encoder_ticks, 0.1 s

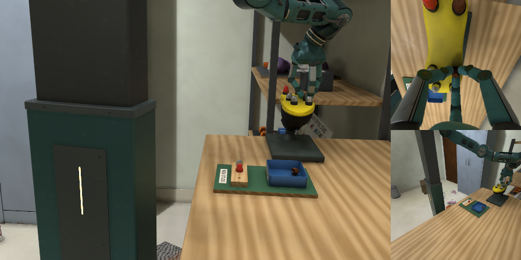R joints 55 56 30 31 -111 51, 428 -397 1005, 3 -3 -100, -20 -98 2, 12, tips 0 -15 152, 12 7 153, -12 7 152. Torso joints 814. Base. Camera -832 -431 1207, 93 28 -25, 29 -96 1
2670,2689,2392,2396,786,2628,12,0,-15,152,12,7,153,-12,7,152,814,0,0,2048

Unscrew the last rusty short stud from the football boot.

2671,2682,2410,2397,779,2636,0,0,-16,152,13,7,153,-13,7,152,814,0,0,2048
